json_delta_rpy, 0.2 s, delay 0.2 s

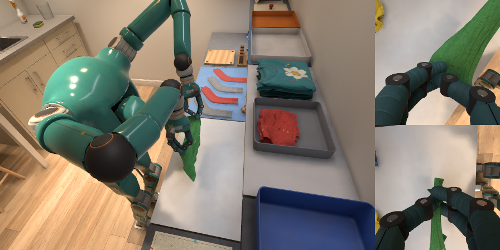R 361 -107 272, 9 -16 -98, -100 0 -9, 0, tips 0 -3 145, 12 0 144, -12 3 147. L 371 105 242, 27 -39 -88, -82 -58 0, 0, tips 0 0 143, 12 3 145, -12 -2 146. Base. Camera 526 -557 877, -20 67 -71, 97 22 -7

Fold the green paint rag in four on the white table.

{}
